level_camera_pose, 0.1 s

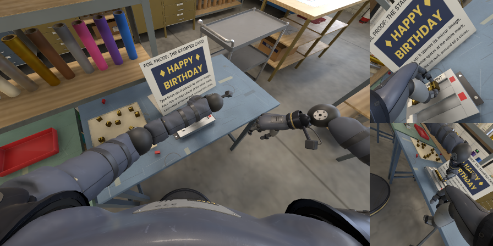R 311 544 272, -5 100 1, -93 -5 37, 21, tips 15 22 125, 15 72 126, 7 43 74, -10 40 66, -21 39 59. L 67 609 457, -2 100 5, 51 5 -86, 10, tips 15 -30 124, 16 -64 125, 7 -45 63, -10 -43 56, -22 -42 51. Base. Camera 677, 0 85 52, 100 0 0
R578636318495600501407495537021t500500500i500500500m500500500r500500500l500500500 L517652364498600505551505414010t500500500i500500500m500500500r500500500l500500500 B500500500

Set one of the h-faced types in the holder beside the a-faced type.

L516654364498600505551505414000t502481494i502518494l501500500
